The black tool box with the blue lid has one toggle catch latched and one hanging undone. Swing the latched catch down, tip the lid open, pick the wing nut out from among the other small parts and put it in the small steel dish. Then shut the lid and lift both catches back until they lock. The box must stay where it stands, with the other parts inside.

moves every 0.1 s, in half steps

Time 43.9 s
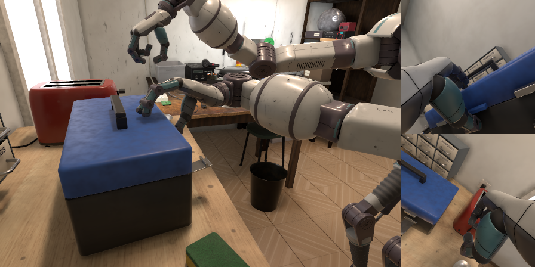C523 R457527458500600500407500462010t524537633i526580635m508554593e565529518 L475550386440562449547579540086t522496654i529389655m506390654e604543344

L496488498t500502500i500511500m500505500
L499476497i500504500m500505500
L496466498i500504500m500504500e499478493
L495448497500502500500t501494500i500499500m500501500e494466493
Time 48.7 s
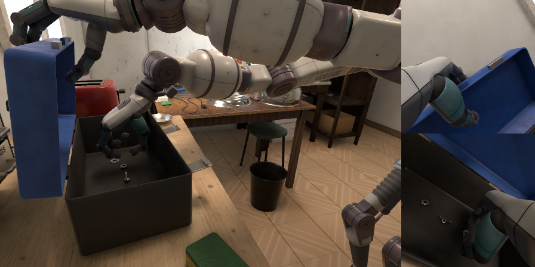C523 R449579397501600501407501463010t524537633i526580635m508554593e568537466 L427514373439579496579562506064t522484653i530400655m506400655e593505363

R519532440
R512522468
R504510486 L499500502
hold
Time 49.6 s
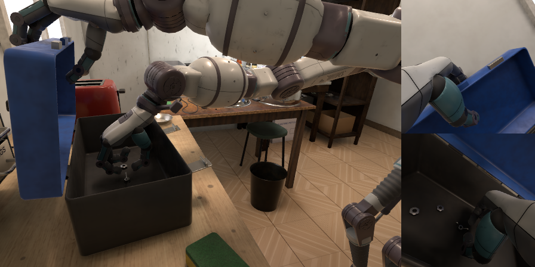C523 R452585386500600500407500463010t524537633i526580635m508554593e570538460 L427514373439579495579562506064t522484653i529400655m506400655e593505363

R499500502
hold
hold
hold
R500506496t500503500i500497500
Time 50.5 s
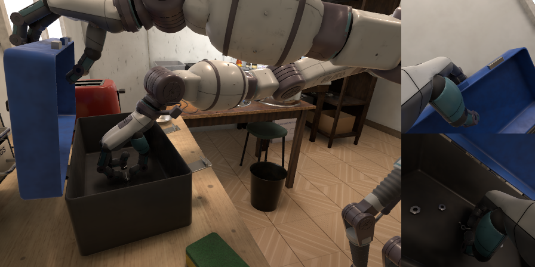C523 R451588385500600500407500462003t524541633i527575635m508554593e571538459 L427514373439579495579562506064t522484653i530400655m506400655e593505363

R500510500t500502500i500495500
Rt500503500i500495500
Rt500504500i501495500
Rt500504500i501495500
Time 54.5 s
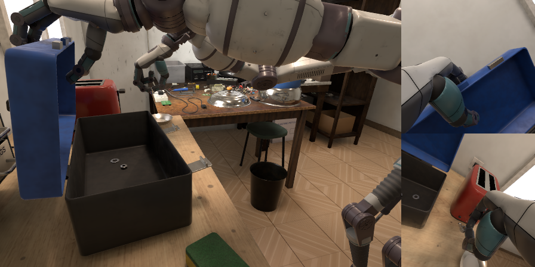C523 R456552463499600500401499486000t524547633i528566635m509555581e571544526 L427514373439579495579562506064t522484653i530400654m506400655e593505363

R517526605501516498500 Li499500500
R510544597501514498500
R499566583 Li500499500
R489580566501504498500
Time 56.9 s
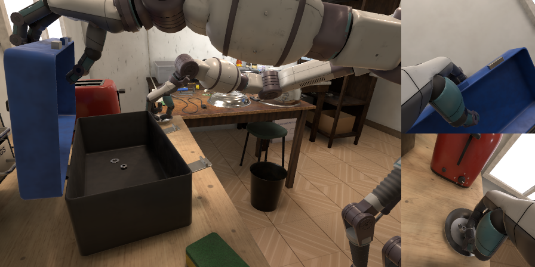C523 R457589494500600500400500497000t524546633i528565635m509555581e584561544 L427514373439579495579562506064t522484653i530400654m506400655e593505363

R500498500t500500499i499500500 L510506502501498503500t500507500i501492501m500493500
R500494500t500499500i500501500 L511506501t500510500i501488500m500490500
R500488500i500501500 L508502502i500490499m500493500
R499480502t500499500i500501500 L515498505499496502500i500493499
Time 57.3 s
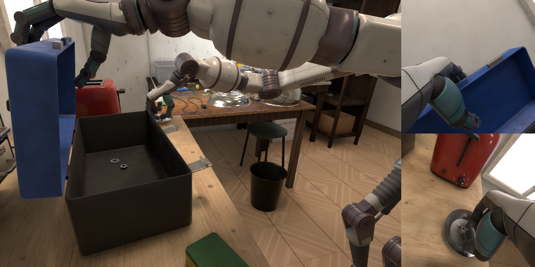C523 R457588494500600500400500497000t524545633i528566636m509555581e584561544 L429514373438578495578562507083t522493654i531388655m506391655e594507358

R501468503t500498500i500502500 L528496511498490504500
R509442504t500494500i499506499m500500501 L551492515499484506500
R518418504t501492500i499511500m500499506 L570490519498478510500i500502500
R524406496t500490500i498512500m500500507 L586496524497472512500i499503500e528536434
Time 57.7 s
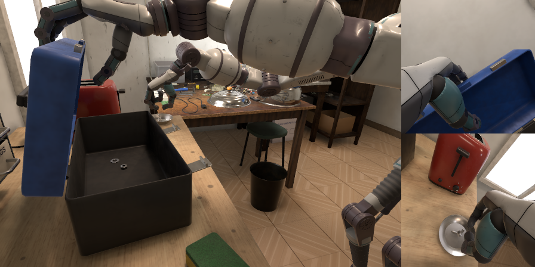C523 R459575495499600500400499497005t524539633i527574635m509555584e583557545 L440513376434574486573567516087t522495653i530385654m506390655e599512346

R529410485500498500500t500489500i498512500m500500507 L590504529496470514500i499504500e524536449
R529424465497494501500t500490500i498511500m500500506 L590524529497470512500e519540463
R531440448499492502500t500489502i499511500 L589546528495470511500i500502501e513546477
R529456432500492500500t498489508i498511504m500499503 L580564526494470508500e509548491
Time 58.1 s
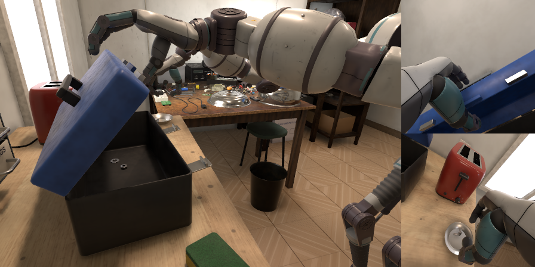C523 R465561487498600500400498493025t524526634i525589635m509555592e581553545 L459518381432567471561574528086t522496653i530389655m506390655e603521336

R528464425500492500500t496488513i497511508 L572574525492468507500i500501500e501548507
R528468425499490502500t497490515i497508512m500500501e486492478 L562580522493468506500t500498500e494548522
R529468423499490502500t499490512i498511515e487492476 L553584523494468504500t500497500e492548532
R531468424499490502500t503490507i499509511 L541578517495472502500e490542535
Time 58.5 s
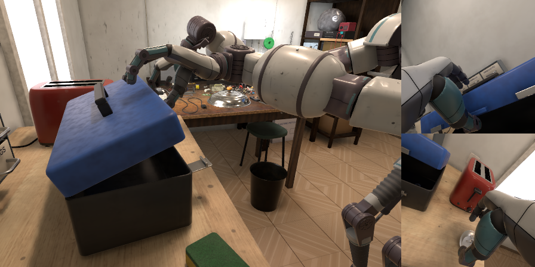C523 R471554471497600499401497486046t521512651i521603652m509554593e578552541 L471533385436562455550578537086t522496653i530390654m506390655e604531338

R529468423499490502500t502490503i500511506 L529572513496478500500t500497500e490538535
R528468425499490502500t502488501i500510501 L518558508498486499500t500497500e495530524
R528472429499492502500t501488500i500511500 L510544507e498520514
R519482454t502487500i500511500 L505528503t500497500
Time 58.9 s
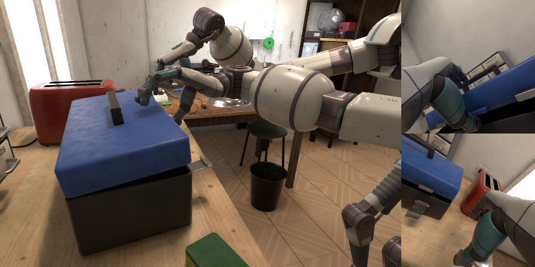C523 R476548457495600499402495481067t524498653i521616654m509554593e576551535 L475544386439561450546579540085t521495653i530390654m506390655e603538343

R509492480t498489499 L504520502t500497500
Rt497490499i500510499 L499512502
R500500504i500508498 L499508502t500497500
R499500502 L500506500
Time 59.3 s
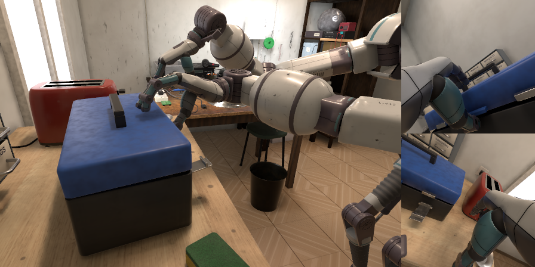C523 R477548456495600499402495480084t521487652i521628653m509554593e575550533 L475547386439562450547579540085t521495653i530390654m506390655e603539343

Rt500499500 L501506498
L500506500t501497500
L500506500
L500506500
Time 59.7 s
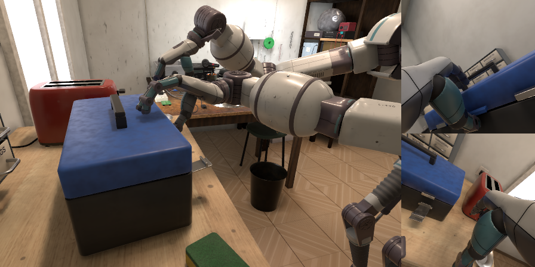C523 R477548456495600498402495480085t521486652i521629653m509554593e575550533 L475548386439562450547579540085t521495653i530390654m506390655e603540343

L500508500t501497501
L500508500
L500508500
hold
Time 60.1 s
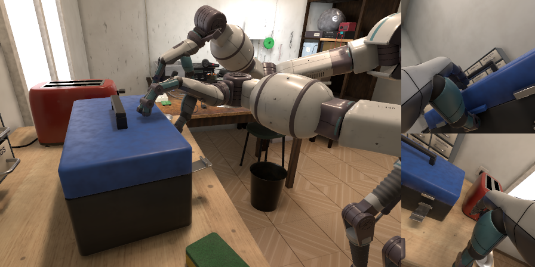C523 R477548456495600498402495480085t521486652i521629653m509554593e575550533 L475550386439562450547579540083t521493654i530390654m506390655e603541343

hold
hold
hold
Lt501500500
L498502499
Lt501501499
hold
hold
Lt500501500
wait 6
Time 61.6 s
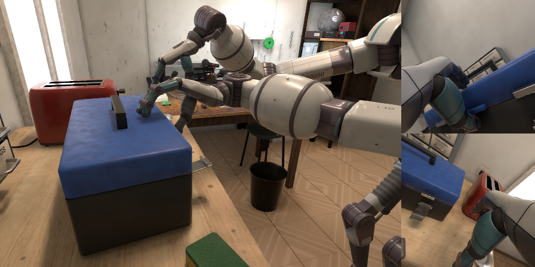C523 R477548456495600498402495480085t521486652i521629653m509554593e575550533 L475550386440562450547579540085t521494653i530390654m506390655e604541343

R517510486500496500500 L542496504506504492500e515498467
R535520472500492500500 L582490509513508482500t501504501i500497500m500497500e530496441
R548526463499490502500 L607484508518512475500t500507500i500493500m500493500e537498429
R547522465499492502500 L605486507519512473500t500510500i500490500m500490500e537498435
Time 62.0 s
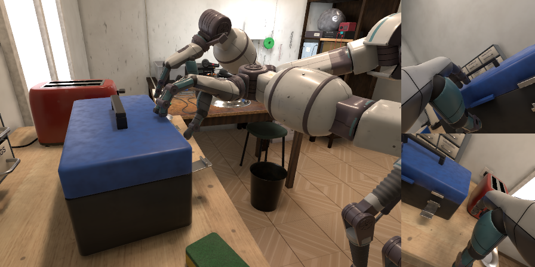C523 R482551451494600498403494476085t521486652i521630653m509554593e577554534 L488549388443571457556571543091t522498653i530387654m506387655e608541334

R545528466500492500500 L598498499519512469500t500510500i500489500m500489500e539502439
R543528465500492500500 L586506489520512467500t500511499i500491500m500489500e539502443
R543528465500490500500 L574512477520512467500t500509499m500490500e541504444
R545526464500490500500 L568520468518512466500i500495499e543506445
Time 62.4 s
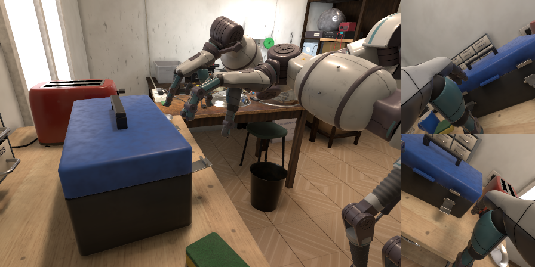C523 R491556444494600498405493471085t521486652i521629653m509554593e579559535 L506550387456585472573552545117t521511653i530374654m506373655e616542322

R545524464500492500500 L559522463518512466500t500503499i500496499e544504448
R543526465500492500500 L555524462518512466500e545504450
R537534468500492500500 L553526461518512466500e543502454
R530540474500494500500 L553530461518512466500
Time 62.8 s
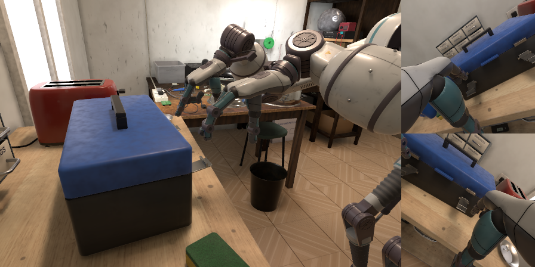C523 R500562437493600498407493465085t521486652i521629653m509554593e581563534 L519556380475596485586529543119t521514652i530370653m506370655e625543312

R517544482 L550540464519512469500
R510548489501498498500 L543552469517510473500
R502550492 L524570480511506481500
R496552494500498500500 L502578490e520528494
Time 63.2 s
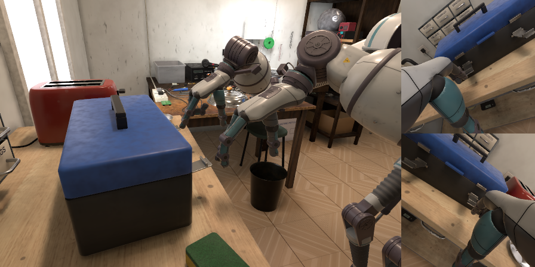C523 R503571434494600498407493463085t521486652i521629653m509554593e583568534 L528566374492600496592509538119t521514652i530370653m506370655e634547306

R484544492497500507500 L483566494498502504500e513524500
R473530492494500513500 L472540489494500513500e510516498
R479504493495500511500 L478504490495500511500
R489474495 L489474495
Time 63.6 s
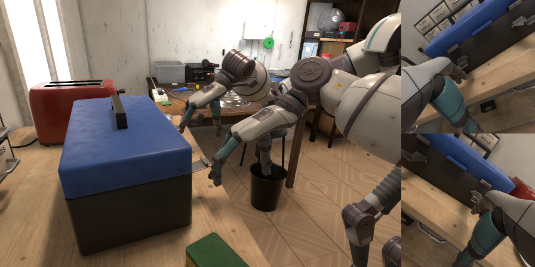C523 R498578432488599495408487463085t521486652i521629653m509554593e586572534 L524575373488599494592513538119t521514652i530370653m506370655e635550306

R493444497 L494444499
R491432496 L492436498
R482434492 L479434493
R472442485i501501500e471462473 L467440489e477464507
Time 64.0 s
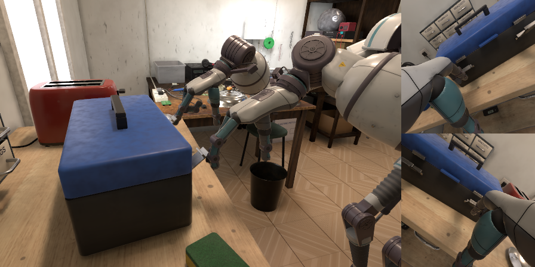C523 R497567432487599495408486463085t521486652i521629653m509554593e581567531 L522565372487599494592514538119t521514652i530371654m506370655e632545306

R465456481 L463456489
R465468481i501501500 L463468489
R472484485 L469484490
R477488487 L475488493
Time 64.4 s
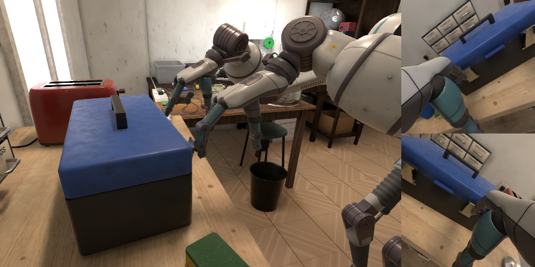C523 R490558428488599495408487463085t521486652i522629653m509554593e577561525 L515556370488599494592514538119t521514652i530371654m506370655e628540309

R485494493 L485494495
R493498497i499500500 L493496497
R501498503 L503496499
R508492506500500500500i499503499 L510492502
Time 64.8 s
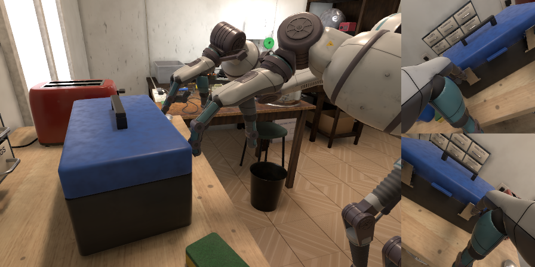C523 R488558427487599495408486463084t521486652i522627654m509554593e576560524 L513555369487599494592514538119t521514652i530370654m506370655e627540309

R520468514503500495500i499503499 L524468505503500495500
R530440521504500486500i500501500 L535440505506500487500e493464497
R533412524507500481500 L542412504508500482500e488446497
R531402528509500480500 L542402504509500480500
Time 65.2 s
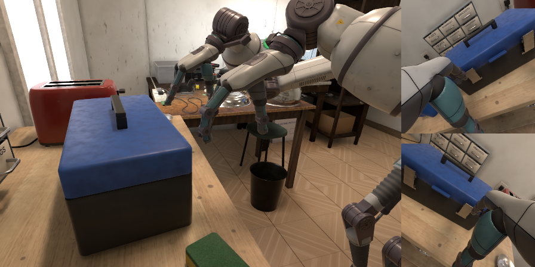C523 R493547431495600497407494463085t521486652i521630653m509554593e574554524 L519545370494600497592507538119t521514652i530370653m506370655e626534308

R526400525508500482500 L537398502507500481500
R519406522507500485500 L529406500505500485500
R511426514505500489500 L519424498503500488500e486450507
R507448510503500493500 L512448499504500491500e493452501
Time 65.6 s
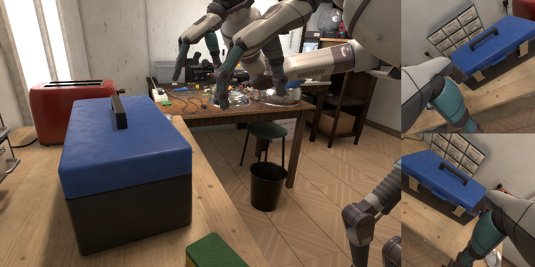C523 R497531435503600501407504463085t521486652i521630653m509554593e569542521 L525528370503600501592497538119t521514652i530370653m506370655e623524310

R505474504503500495500 L504472500e500464496
Le498484499
hold
hold
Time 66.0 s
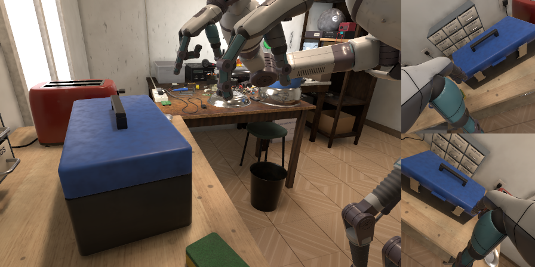C523 R498526436506600503407507463085t521486652i521630653m509554593e568539520 L526523370506600502592493538119t521514652i530370653m506370655e623520309

hold
hold
R500500500
L502500501
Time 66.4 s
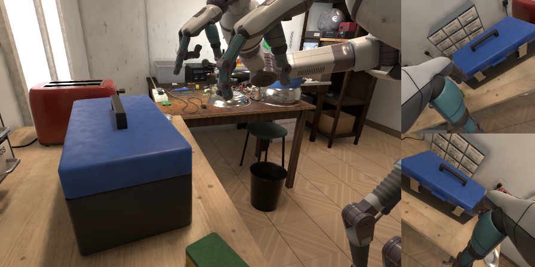C523 R498526436506600503407507463085t521486652i521630653m509554593e568539520 L526523370506600502592493538119t521514652i530370653m506370655e623520309

hold
hold
hold
hold
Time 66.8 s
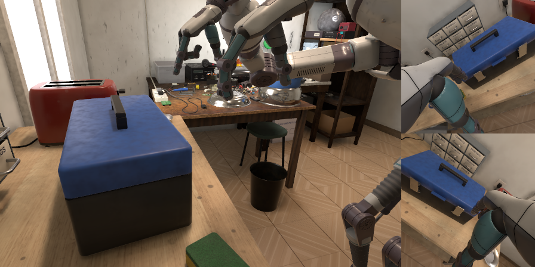C523 R498526436507600503407507463085t521486652i521630653m509554593e568539520 L527523370506600502592493538119t521514652i530370653m506370655e623520309

hold
hold
hold
hold
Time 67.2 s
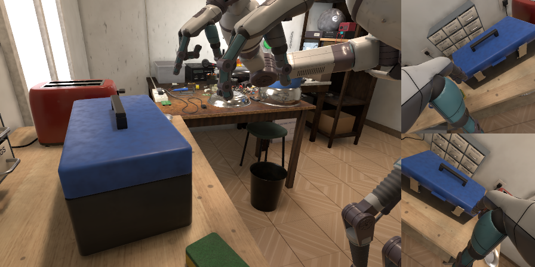C523 R498526436506600503407507463085t521486652i521630653m509554593e568539520 L527523370506600502592493538119t521514652i530370653m506370655e623520309

hold
hold
hold
hold
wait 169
done
